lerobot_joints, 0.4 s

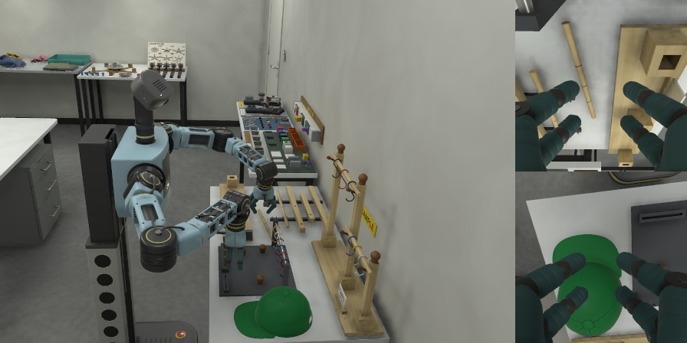R joints 60 79 -62 133 84 -92 -32, 354 -280 194, 0 0 -100, 10 100 0, 26, tips 19 -21 131, 19 21 131, -19 21 131, -19 -21 131. L joints 79 28 -90 89 71 -103 61, 488 159 149, -1 34 -94, -100 0 1, 38, tips 19 27 131, 19 -27 131, -19 -28 131, -19 27 131. Torso joints 701. Base. Camera 277 -1453 1060, 10 90 -42, 99 -9 5
{"right_j1.pos": 59.8, "right_j2.pos": 79.0, "right_j3.pos": -62.0, "right_j4.pos": 132.7, "right_j5.pos": 84.5, "right_j6.pos": -92.3, "right_j7.pos": -32.1, "right_grip.pos": 23, "right_thumb_x.pos": 18.6, "right_thumb_y.pos": -21.1, "right_thumb_z.pos": 130.9, "right_index_x.pos": 18.6, "right_index_y.pos": 21.2, "right_index_z.pos": 131.4, "right_middle_x.pos": -18.6, "right_middle_y.pos": 21.2, "right_middle_z.pos": 131.4, "right_ring_x.pos": -18.6, "right_ring_y.pos": -20.9, "right_ring_z.pos": 131.1, "left_j1.pos": 79.2, "left_j2.pos": 28.0, "left_j3.pos": -89.6, "left_j4.pos": 89.5, "left_j5.pos": 71.3, "left_j6.pos": -103.0, "left_j7.pos": 61.4, "left_grip.pos": 34, "left_thumb_x.pos": 18.6, "left_thumb_y.pos": 27.0, "left_thumb_z.pos": 130.7, "left_index_x.pos": 18.6, "left_index_y.pos": -27.2, "left_index_z.pos": 131.2, "left_middle_x.pos": -18.6, "left_middle_y.pos": -27.7, "left_middle_z.pos": 130.9, "left_ring_x.pos": -18.6, "left_ring_y.pos": 27.3, "left_ring_z.pos": 131.0, "t1.pos": 700.8, "forward.pos": 0.0, "left.pos": 0.0, "turn_left.pos": 0.0}

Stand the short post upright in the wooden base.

{"right_j1.pos": 59.7, "right_j2.pos": 79.4, "right_j3.pos": -62.0, "right_j4.pos": 132.8, "right_j5.pos": 84.6, "right_j6.pos": -92.1, "right_j7.pos": -32.3, "right_grip.pos": 23, "right_thumb_x.pos": 18.6, "right_thumb_y.pos": -21.1, "right_thumb_z.pos": 130.2, "right_index_x.pos": 18.6, "right_index_y.pos": 21.5, "right_index_z.pos": 131.4, "right_middle_x.pos": -18.6, "right_middle_y.pos": 21.5, "right_middle_z.pos": 131.4, "right_ring_x.pos": -18.6, "right_ring_y.pos": -21.5, "right_ring_z.pos": 131.4, "left_j1.pos": 79.3, "left_j2.pos": 27.9, "left_j3.pos": -89.6, "left_j4.pos": 89.6, "left_j5.pos": 71.3, "left_j6.pos": -103.1, "left_j7.pos": 61.5, "left_grip.pos": 35, "left_thumb_x.pos": 18.6, "left_thumb_y.pos": 28.0, "left_thumb_z.pos": 130.5, "left_index_x.pos": 18.6, "left_index_y.pos": -27.9, "left_index_z.pos": 131.0, "left_middle_x.pos": -18.6, "left_middle_y.pos": -27.8, "left_middle_z.pos": 130.9, "left_ring_x.pos": -18.6, "left_ring_y.pos": 27.5, "left_ring_z.pos": 130.7, "t1.pos": 700.8, "forward.pos": 70.0, "left.pos": 95.6, "turn_left.pos": 0.2}
